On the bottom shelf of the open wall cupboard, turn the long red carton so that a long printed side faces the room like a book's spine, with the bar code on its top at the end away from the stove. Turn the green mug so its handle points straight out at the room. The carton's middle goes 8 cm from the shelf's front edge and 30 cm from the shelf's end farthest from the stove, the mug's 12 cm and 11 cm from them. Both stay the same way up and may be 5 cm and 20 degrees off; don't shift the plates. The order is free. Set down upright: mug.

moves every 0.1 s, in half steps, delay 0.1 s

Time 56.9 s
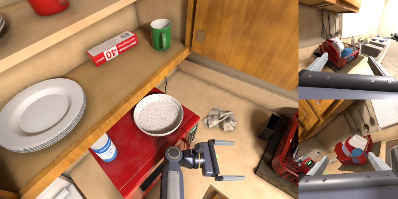C551 R665649201515507599590541483110e590651102 L567649297600507495495502400110e499631223

hold
L504496520503490501500
L510490548507476501500
L511484567510468502500
L508482575510464502500
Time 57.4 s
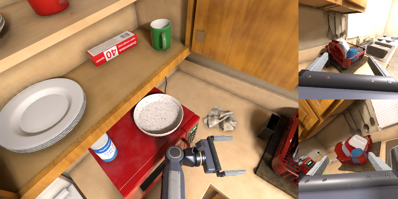C551 R665649201515507599590541483110e590651102 L568647303600508506506505400110e500631223

L503480573509464501500
L498476572511462500500
L495474570511464500500
L490472567509464501497
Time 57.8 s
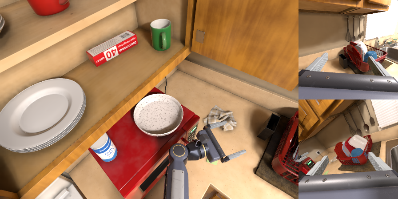C551 R665649201515507599590541483110e590651102 L569643319594507533532513406110e500631223

L483472566508462499500
L479470563508462499500
L476470560508464499500
L472468557507464497500
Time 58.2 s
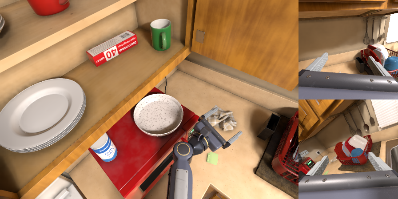C551 R665649201515507599590541483110e590651102 L565637333582504557556518419107e501631223

L467468555507462497500
L463466551506462498500
L461468545505464496500
L458466544505462496500
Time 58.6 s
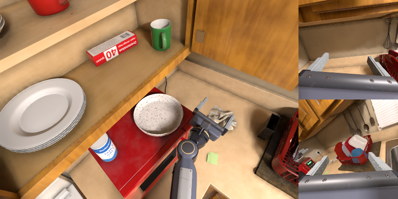C551 R665649201515507599590541483110e590651102 L558630344564499577576520438107e502630223

L456468539505462496500
L452468536505462496497
L450468530504464494500
L447470525502464495496
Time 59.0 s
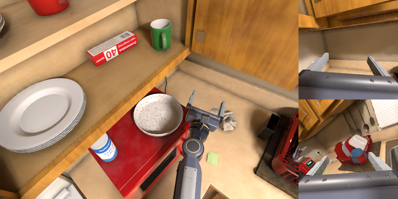C551 R665649201515507599590541483110e590651102 L548623353540495591590519461107e503630224

L445474519501464493500e496500506
L444474515501462493500e493502509
L444476511501462493500
L444480506499462492500
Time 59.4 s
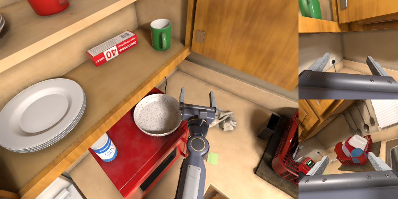C551 R665649201515507599590541483110e590651102 L537618357514492599598514487103e502630225

L444480500499464492500
L444484496497464493500
L444488491496464491500
L446492486496464491497
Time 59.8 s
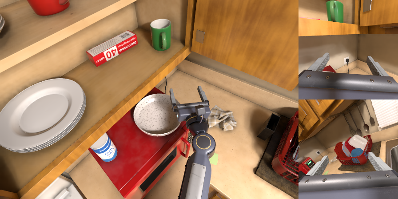C551 R665649201515507599590541483110e590651102 L525614357487494599599508513103e503629227

L446496482496464491500
L449498478493464490500
L453500472493464490500
L454502468492464491500
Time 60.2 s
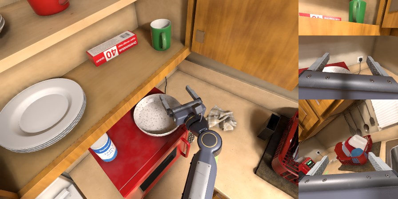C551 R665649201515507599590541483110e590651102 L513614353461500592592502539100e505629228

L467502475494474492500
L486502488
hold
hold
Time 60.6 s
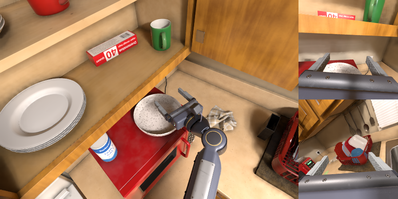C551 R665649201515507599590541483110e590651102 L508614349448505586586500552100e505629230

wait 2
R500498500 L500498500
R500492500e500492500 L500492500e501492502
R500482500e500482500 L500480500e501480502
R500470500e500468500 L500468500e503468501
R500458500e500460500 L500460500e501460502
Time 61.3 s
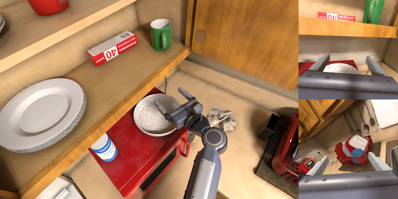C551 R665647202515507599590541483110e590649102 L508612349448505586586500552100e505627230

R502448499e501454502 L500450500e502456504
R500446500e499454503 L500446500e502456504
R500454500e498458501 L500452500e501458502
R500458500e500458500 L502456499e501458502
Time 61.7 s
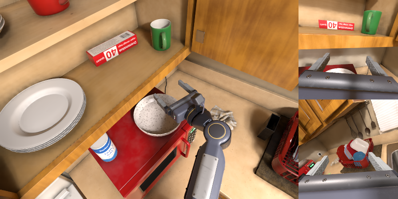C551 R665637201515507599590541483110e590640103 L508602349448505586586500552100e506618230

R500458500e500458500 L501458497e500458500
R500458500e500458500 L499458498e500458500
R500458500e500460500 L500458500e501458502
R500458500e500458500 L500458500e501458502
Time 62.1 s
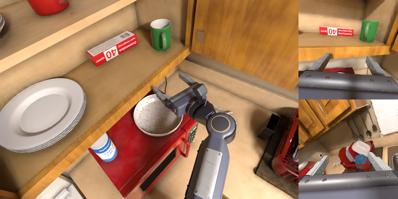C551 R665628202515507599590541483110e590631103 L508593349448505586586500552100e506609230

R500460500e500460500 L500460500e501458502
R500460500e499460498 L500460500e500458500
R499458498e499460498 L500458500e501458502
R499460498e500460500 L500460500e501458502
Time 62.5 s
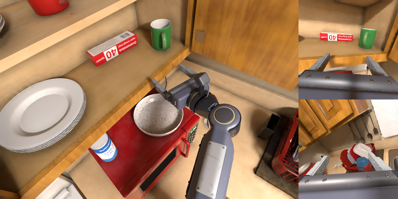C551 R665619202515507599590541483110e590622103 L508584349448505586586500552100e506600230

R500460500e500458500 L499458498e500458500
R500458500e502456499 L499458498e500458500
R502464499e502458499 L500462500e500458500
R502474499e501464497 L500474500e502462499
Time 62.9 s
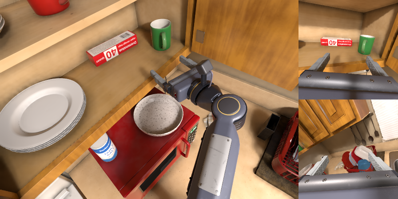C551 R665610202515507599590541483110e590613103 L508575349448505586586500552100e505591230

R500486500e501480497 L500486500e502476499
hold
hold
hold
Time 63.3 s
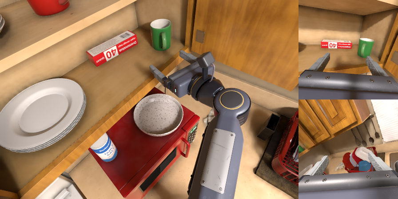C551 R665606201515507599590541483110e590608102 L508572349448505586586500552100e506586230

hold
L496500502498500501492
L468500518497498499500
L440502537497496497481
